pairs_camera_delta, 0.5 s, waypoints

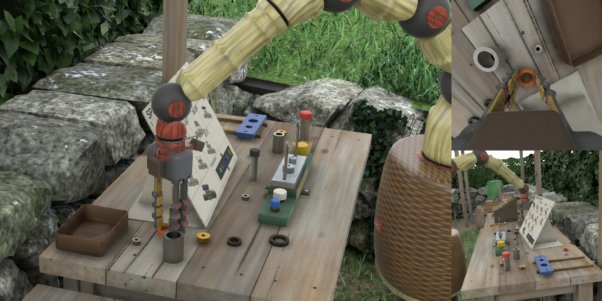R -126 159 1634, -6 92 38, -75 -29 59, 42. Base. Camera 804, 5 -93 -38

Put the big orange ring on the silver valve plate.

position x=+61 y=-53 z=-30 rotation rx=+0.3 ry=-2.9 rz=-1.5 grip=-9 | base forward=+0 left=+0 turn_left=+0.0
